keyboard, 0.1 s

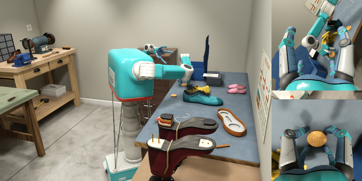R 359 653 1779, 0 100 0, 92 1 39, 67, tips 0 -40 123, 40 0 123, 0 40 123, -40 0 123. L 219 424 1858, 58 16 -80, -81 11 -57, 126, tips 0 73 123, 73 0 123, 0 -73 123, -73 0 123. Base. Camera 668, -2 36 93, 100 6 0

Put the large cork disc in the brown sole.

R> index 1 0 0
